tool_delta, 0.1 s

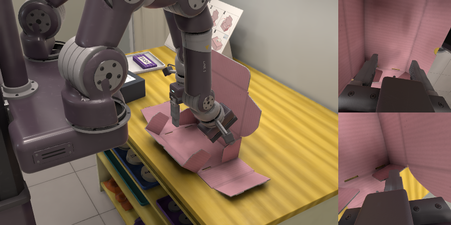R 171 651 951, 45 81 37, 72 -57 39, 0. L 51 640 1049, 1 100 -1, -87 0 -50, 70. Base. Camera 737, 0 51 86, 100 1 0

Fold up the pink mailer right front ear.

R500498502501500500500 L464522482499499500500 B500500500
